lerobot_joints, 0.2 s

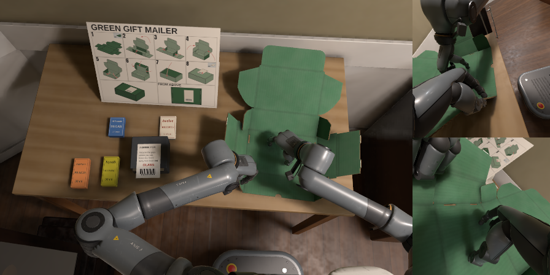R joints 27 35 -55 110 22 -61 36, 518 -16 18, 0 1 -100, 84 54 1, 45, tips 17 4 123, 27 89 125, 6 44 75, -13 40 67. L joints 37 71 -58 132 75 -58 -4, 405 124 66, -16 15 -97, -31 93 20, 0, tips 15 -41 122, 24 -54 125, 6 -44 71, -13 -40 63. Torso joints 660. Base. Camera 124 204 1213, 35 2 -94, 3 -100 -2
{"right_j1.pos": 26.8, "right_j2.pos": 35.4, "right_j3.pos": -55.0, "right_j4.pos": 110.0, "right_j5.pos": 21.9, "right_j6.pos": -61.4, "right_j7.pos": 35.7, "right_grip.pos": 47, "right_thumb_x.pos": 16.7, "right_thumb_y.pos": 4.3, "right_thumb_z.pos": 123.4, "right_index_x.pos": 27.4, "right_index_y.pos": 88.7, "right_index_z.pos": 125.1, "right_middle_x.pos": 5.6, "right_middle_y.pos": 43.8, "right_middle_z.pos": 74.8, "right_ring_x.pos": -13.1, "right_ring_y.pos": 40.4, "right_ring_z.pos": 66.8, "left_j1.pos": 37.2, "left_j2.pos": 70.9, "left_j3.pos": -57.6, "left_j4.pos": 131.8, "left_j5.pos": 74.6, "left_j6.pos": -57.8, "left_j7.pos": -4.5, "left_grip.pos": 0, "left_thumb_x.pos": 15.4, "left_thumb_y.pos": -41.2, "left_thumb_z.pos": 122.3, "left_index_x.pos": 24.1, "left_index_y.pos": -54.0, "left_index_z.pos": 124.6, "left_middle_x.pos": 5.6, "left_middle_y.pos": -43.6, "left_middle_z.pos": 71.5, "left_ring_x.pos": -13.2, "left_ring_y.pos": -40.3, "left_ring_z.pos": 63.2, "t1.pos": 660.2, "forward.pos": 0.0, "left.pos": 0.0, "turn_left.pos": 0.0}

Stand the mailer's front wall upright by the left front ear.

{"right_j1.pos": 25.2, "right_j2.pos": 35.1, "right_j3.pos": -55.6, "right_j4.pos": 107.9, "right_j5.pos": 19.2, "right_j6.pos": -57.9, "right_j7.pos": 36.0, "right_grip.pos": 31, "right_thumb_x.pos": 17.9, "right_thumb_y.pos": 18.1, "right_thumb_z.pos": 123.7, "right_index_x.pos": 27.2, "right_index_y.pos": 90.0, "right_index_z.pos": 125.0, "right_middle_x.pos": 5.6, "right_middle_y.pos": 43.8, "right_middle_z.pos": 75.0, "right_ring_x.pos": -13.1, "right_ring_y.pos": 40.4, "right_ring_z.pos": 66.9, "left_j1.pos": 37.7, "left_j2.pos": 70.4, "left_j3.pos": -57.6, "left_j4.pos": 130.8, "left_j5.pos": 75.3, "left_j6.pos": -58.4, "left_j7.pos": -5.1, "left_grip.pos": 0, "left_thumb_x.pos": 20.4, "left_thumb_y.pos": -64.2, "left_thumb_z.pos": 111.3, "left_index_x.pos": 22.2, "left_index_y.pos": -26.9, "left_index_z.pos": 109.3, "left_middle_x.pos": 5.6, "left_middle_y.pos": -43.6, "left_middle_z.pos": 69.1, "left_ring_x.pos": -13.2, "left_ring_y.pos": -40.3, "left_ring_z.pos": 60.8, "t1.pos": 659.1, "forward.pos": 0.1, "left.pos": 0.0, "turn_left.pos": 0.0}
